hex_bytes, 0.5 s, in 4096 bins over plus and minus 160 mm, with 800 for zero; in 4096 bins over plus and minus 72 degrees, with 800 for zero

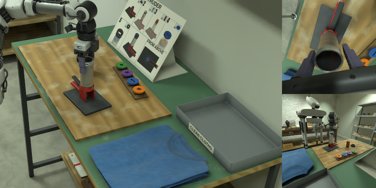R -157 915 1551, 1 100 0, 36 0 93, 61. Base. Camera 1087, 3 55 83, 100 -5 0

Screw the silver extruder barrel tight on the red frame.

80480080180D803165729800800800
